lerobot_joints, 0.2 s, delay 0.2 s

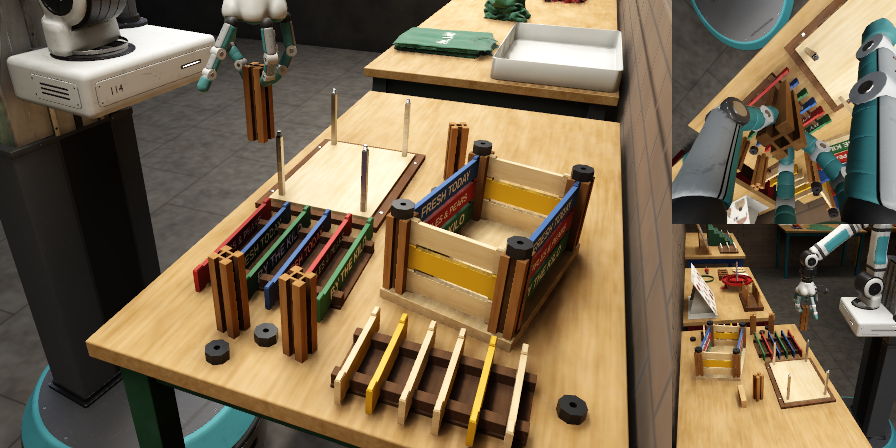R joints -10 -8 135 -1 53 7, 389 54 277, 0 -1 -100, 100 6 0, 28, tips 0 -22 146, 101 -33 139, 9 20 145, -11 19 144, -101 -33 139. Torso joints 723. Base. Camera 979 -702 558, -43 74 -51, 86 51 0
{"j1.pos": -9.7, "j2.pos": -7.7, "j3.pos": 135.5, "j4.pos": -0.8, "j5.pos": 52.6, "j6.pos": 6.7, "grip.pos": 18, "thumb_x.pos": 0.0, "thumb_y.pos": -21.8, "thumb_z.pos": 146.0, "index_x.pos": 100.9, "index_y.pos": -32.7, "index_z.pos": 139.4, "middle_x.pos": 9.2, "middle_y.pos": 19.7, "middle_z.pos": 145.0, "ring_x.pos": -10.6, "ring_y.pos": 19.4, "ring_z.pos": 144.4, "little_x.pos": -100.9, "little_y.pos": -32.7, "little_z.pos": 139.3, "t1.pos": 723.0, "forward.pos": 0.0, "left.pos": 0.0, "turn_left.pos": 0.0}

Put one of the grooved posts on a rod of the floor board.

{"j1.pos": -21.9, "j2.pos": -6.9, "j3.pos": 134.7, "j4.pos": 0.1, "j5.pos": 52.6, "j6.pos": 13.6, "grip.pos": 8, "thumb_x.pos": 0.0, "thumb_y.pos": 0.3, "thumb_z.pos": 132.8, "index_x.pos": 100.7, "index_y.pos": -32.6, "index_z.pos": 139.8, "middle_x.pos": 2.3, "middle_y.pos": 2.6, "middle_z.pos": 135.2, "ring_x.pos": -3.6, "ring_y.pos": 4.5, "ring_z.pos": 136.3, "little_x.pos": -100.7, "little_y.pos": -32.6, "little_z.pos": 139.7, "t1.pos": 723.0, "forward.pos": 0.0, "left.pos": 0.0, "turn_left.pos": 0.0}
